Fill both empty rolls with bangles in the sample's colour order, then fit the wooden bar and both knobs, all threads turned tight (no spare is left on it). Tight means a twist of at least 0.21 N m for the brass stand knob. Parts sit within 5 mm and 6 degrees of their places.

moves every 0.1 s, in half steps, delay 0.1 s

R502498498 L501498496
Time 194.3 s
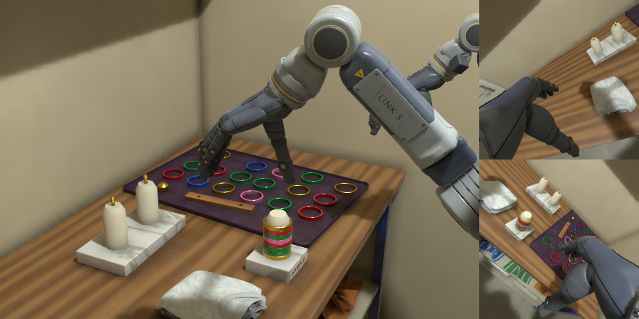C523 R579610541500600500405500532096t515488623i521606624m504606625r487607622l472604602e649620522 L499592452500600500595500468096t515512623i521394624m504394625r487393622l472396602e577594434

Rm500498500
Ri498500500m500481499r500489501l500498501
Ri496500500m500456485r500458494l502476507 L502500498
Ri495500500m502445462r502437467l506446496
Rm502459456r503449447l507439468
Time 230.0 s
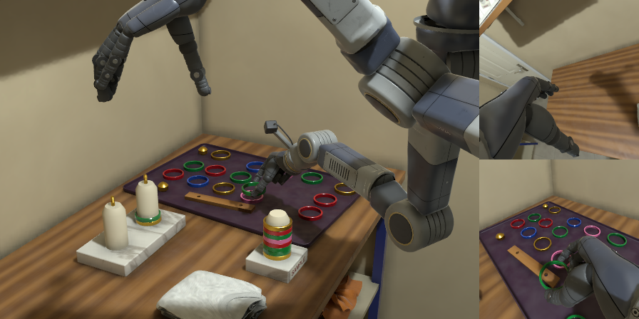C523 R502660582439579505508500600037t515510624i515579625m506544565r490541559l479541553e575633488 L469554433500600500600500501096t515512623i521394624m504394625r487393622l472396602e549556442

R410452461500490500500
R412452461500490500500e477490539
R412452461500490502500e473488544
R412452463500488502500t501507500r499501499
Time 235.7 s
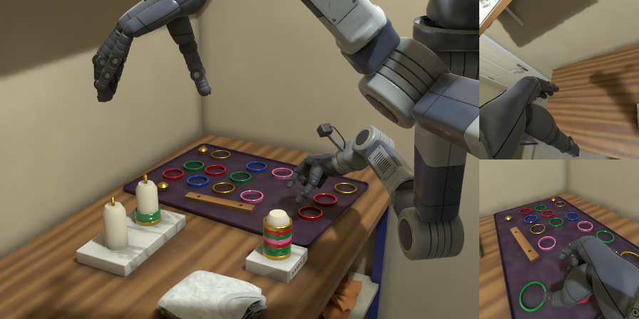C523 R531661576439579489482500598044t515506624i515587625m506544574r490541566l478539559e578634479 L470554433500600500600500501096t515512623i521394624m504394625r487393622l472396602e549556442

R599502515500498498500e487498526
R582500511500496500500e492498529
R551500505500498500500
hold
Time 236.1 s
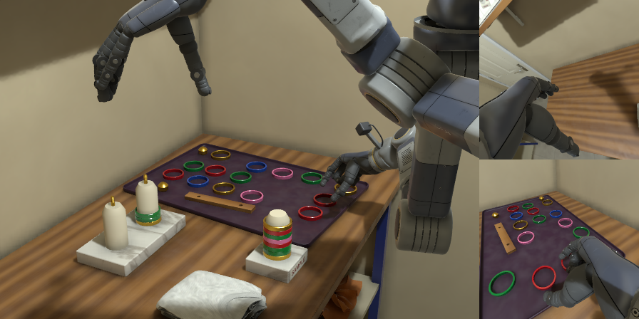C523 R550662579439578488481500598044t515506624i515587625m506544574r490541566l478539559e576634484 L470554433500600500600500501096t515512623i521394624m504394625r487393622l472396602e549556442

R502498498
hold
R496502499
R478524501
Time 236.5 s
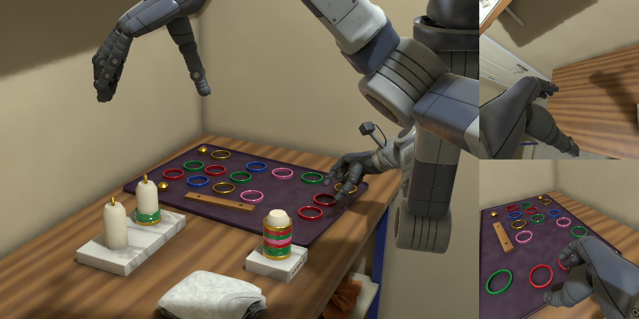C523 R551662579440579488481500598044t515506624i515587625m506544574r490541566l478539559e576634485 L469554433500600500600500501096t515512623i521394624m504394625r487393622l472396602e549556442

R458546501
R456552500
R462546499
R475536497
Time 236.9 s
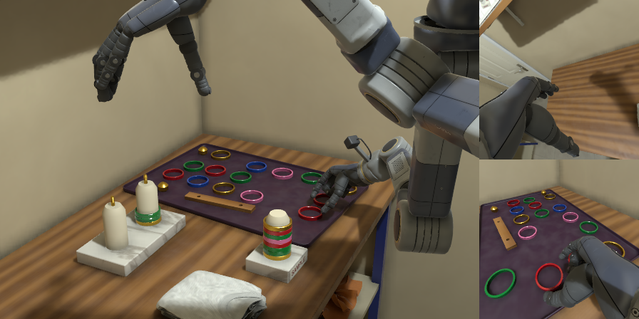C523 R542672580440579488480500598044t515506624i515587625m506544574r490541566l478539559e576634484 L469554433500600500600500501096t515512623i521394624m504394625r487393622l472396602e549556442

R487526496
R496514497
hold
hold
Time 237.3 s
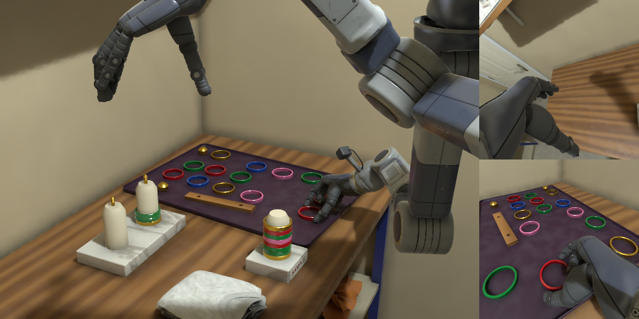C523 R539677579440579488480500598044t516506624i515587625m506544574r490541566l478539559e576634483 L470554433500600500600500501096t515512623i521394624m504394625r487393622l472396602e549556442

Rt499503500i500496500
Rt499511500i500488500
Ri500488500
Rt499510500i500495500
Rt499501500
